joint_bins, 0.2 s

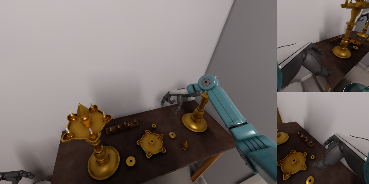R joints 32 39 -1 88 72 -83 -8, 514 -319 200, -16 40 -90, 93 37 0, 48, tips 16 4 124, 15 90 125, 6 43 74. L joints -16 53 13 107 101 -59 -9, 362 315 149, -18 -64 -74, -96 26 0, 48, tips 15 -4 125, 15 -90 126, 6 -44 74. Torso joints 323. Base. Head -18 38. Camera 145 -27 652, 75 -24 -62, -31 -95 0

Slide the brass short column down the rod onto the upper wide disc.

138 114 111 96 127 135 92 126 128 128 128 128 128 128 128 128 128 128 128 128 128 128 128 128 127 128 128 128 128 128 128 128 128 128 128 128 128 128 128 128
